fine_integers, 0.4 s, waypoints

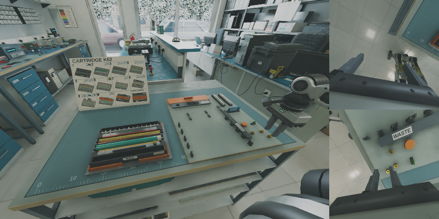R 234 -590 63, 0 0 -100, 93 -38 0, 29. L 334 391 220, 0 0 -100, 0 -100 0, 110. Base. Head -25 37. Camera 119 -37 428, 72 -34 -60, -42 -91 0
23422,-58956,6278,-26046,-17536,-2,2875,33352,39055,22002,-31416,-6,-3,11000,0,0,0,-4373,6443

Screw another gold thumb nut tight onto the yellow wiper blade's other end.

23354,-61413,6189,-28883,-12393,3,2875,33350,39056,22024,-31414,-7,-5,11000,0,3,4,-4371,6443
